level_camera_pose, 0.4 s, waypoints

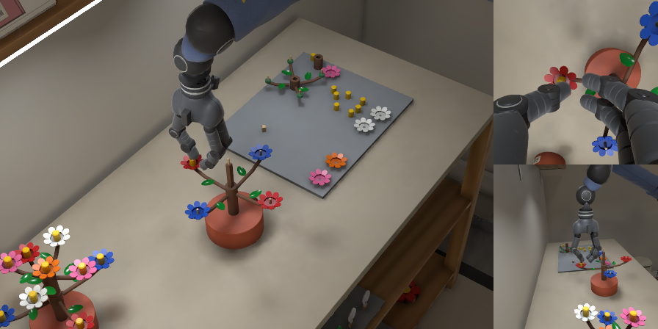R -133 1215 1242, -2 100 0, 88 2 -48, 13, tips 0 -18 177, 15 17 178, -15 17 178. Base. Camera 1390, -2 71 70, 100 3 0
R467804561498600500588502452013t500500500i500500500m500500500 B500500500

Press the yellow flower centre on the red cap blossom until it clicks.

R467800561500600500588500452024t500492502i500502500m500501500
